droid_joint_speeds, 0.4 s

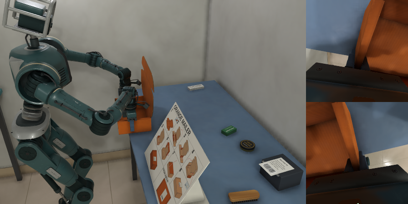R joints 60 31 -76 98 63 -92 64, 441 -117 810, 1 -2 -100, -2 -100 2, 13. L joints 61 35 -78 98 65 -90 59, 450 146 809, 2 3 -100, -3 -100 -3, 13. Torso joints 382. Base. Camera 299 -1402 1649, 17 87 -47, 98 -21 -2

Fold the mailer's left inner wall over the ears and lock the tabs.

[0.04, -0.06, 0.02, -0.12, 0.01, 0.00, -0.06, 0.92, 0.06, -0.02, 0.04, -0.07, 0.05, -0.04, -0.06, 0.92, 0.001, 0.000, 0.000, 0.000]
